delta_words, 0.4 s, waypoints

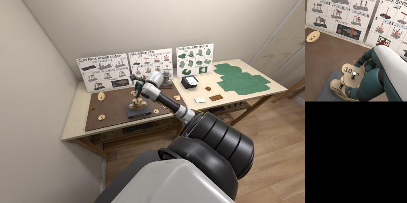R -110 484 480, -42 90 -10, -24 0 97, 31, tips 15 15 124, 15 75 125, 6 45 62, -10 43 56, -22 41 51. Base. Head -45 50. Camera 694, 0 77 64, 100 0 0

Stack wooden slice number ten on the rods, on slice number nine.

R down 53 tipnear 1 tipleft 1 close 16t500512498i501488498m500499501r500500500l500500500 B500500500 E500500
